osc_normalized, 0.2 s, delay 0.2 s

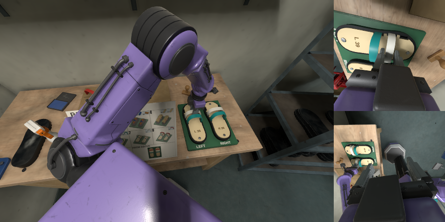R 420 -260 449, 0 0 -100, -62 -78 0, 94. L 518 135 84, 0 0 -100, 74 67 0, 27. Base. Head 34 55. Camera 110 40 650, 47 32 -82, 56 -83 0

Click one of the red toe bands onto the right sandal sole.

[0.000, 0.000, 0.000, 0.000, 0.000, 0.000, -1.00, -0.021, 0.075, 0.171, 0.000, 0.000, -0.070, 0.42, 0.000, 0.000, 0.000, 0.000, 0.000]
